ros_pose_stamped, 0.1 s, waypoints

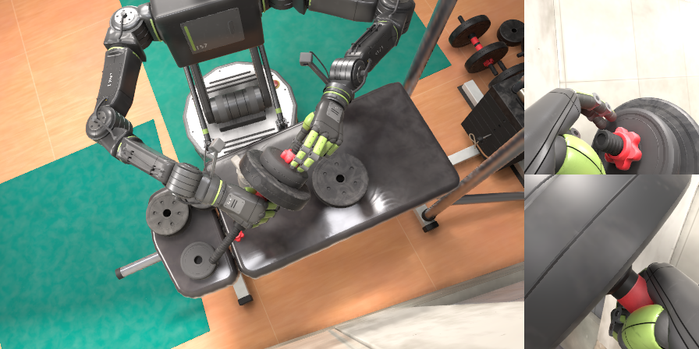R 649 41 308, 0 59 -81, 81 47 34, 0, tips 12 59 113, 21 40 69, 5 38 68, -9 32 66, -18 30 64. L 590 110 423, 42 -76 -49, -71 6 -70, 75, tips 15 -2 124, 24 -92 125, 6 -92 125, -10 -40 66, -21 -39 59. Base. Camera 901 38 1268, -33 -1 -95, 26 96 -10
right_pose: {position: {x: 0.6493, y: 0.0410, z: 0.3078}, orientation: {x: -0.432, y: -0.847, z: -0.276, w: 0.143}}
right_gripper: {position: 0.0000}
right_thumb: {thumb_x: 0.0118, thumb_y: 0.0594, thumb_z: 0.1129}
right_index: {index_x: 0.0209, index_y: 0.0397, index_z: 0.0685}
right_middle: {middle_x: 0.0053, middle_y: 0.0380, middle_z: 0.0682}
right_ring: {ring_x: -0.0089, ring_y: 0.0322, ring_z: 0.0660}
right_little: {little_x: -0.0185, little_y: 0.0305, little_z: 0.0643}
left_pose: {position: {x: 0.5902, y: 0.1101, z: 0.4228}, orientation: {x: 0.465, y: -0.728, z: 0.502, w: 0.029}}
left_gripper: {position: 0.0751}
left_thumb: {thumb_x: 0.0146, thumb_y: -0.0017, thumb_z: 0.1243}
left_index: {index_x: 0.0237, index_y: -0.0920, index_z: 0.1252}
left_middle: {middle_x: 0.0060, middle_y: -0.0917, middle_z: 0.1253}
left_ring: {ring_x: -0.0102, ring_y: -0.0399, ring_z: 0.0659}
left_little: {little_x: -0.0213, little_y: -0.0393, little_z: 0.0593}
base: {forward: 0.0000, left: 0.0000, turn_left: 0.000}

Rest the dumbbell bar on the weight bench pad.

right_pose: {position: {x: 0.6487, y: 0.0395, z: 0.3153}, orientation: {x: -0.434, y: -0.844, z: -0.277, w: 0.151}}
right_thumb: {thumb_x: 0.0116, thumb_y: 0.0871, thumb_z: 0.0918}
right_index: {index_x: 0.0221, index_y: 0.0404, index_z: 0.0600}
right_middle: {middle_x: 0.0065, middle_y: 0.0395, middle_z: 0.0596}
right_ring: {ring_x: -0.0093, ring_y: 0.0333, ring_z: 0.0621}
right_little: {little_x: -0.0151, little_y: 0.0317, little_z: 0.0575}
left_pose: {position: {x: 0.5820, y: 0.1102, z: 0.4188}, orientation: {x: 0.540, y: -0.674, z: 0.497, w: 0.080}}
left_gripper: {position: 0.0741}
left_thumb: {thumb_x: 0.0148, thumb_y: -0.0014, thumb_z: 0.1243}
left_index: {index_x: 0.0244, index_y: -0.0921, index_z: 0.1257}
left_middle: {middle_x: 0.0061, middle_y: -0.0921, middle_z: 0.1252}
left_ring: {ring_x: -0.0103, ring_y: -0.0403, ring_z: 0.0658}
left_little: {little_x: -0.0211, little_y: -0.0394, little_z: 0.0593}
base: {forward: -0.0011, left: -0.0004, turn_left: -0.001}
